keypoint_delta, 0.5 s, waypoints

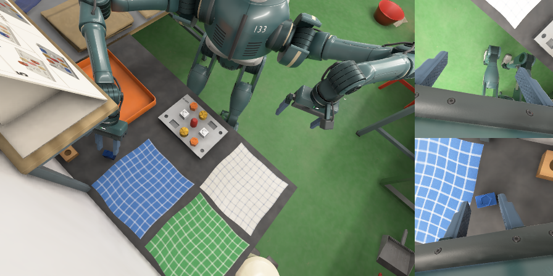R -224 738 226, -13 87 -48, -96 1 27, 45. L 379 563 304, 0 100 0, -94 0 33, 110. Base. Camera 800, 15 92 36, 99 -16 0

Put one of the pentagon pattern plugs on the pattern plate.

R496532494500501499500500499 B500500500
